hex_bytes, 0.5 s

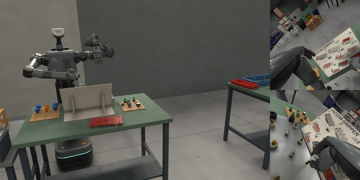R -516 563 1772, 1 100 0, 81 -1 -58, 16, tips 17 31 123, 25 62 124, 6 64 125, -14 43 56. L -365 266 1817, 0 100 0, -34 0 94, 96, tips 17 13 122, 29 -106 123, 6 -107 125, -18 -107 121. Base. Camera 692, -1 29 96, 100 4 0

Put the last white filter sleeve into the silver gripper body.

7FB7F789B800800800FE3800800800800800800800800800800800800800800800800800800000800800800800800800800800800800800800800800800
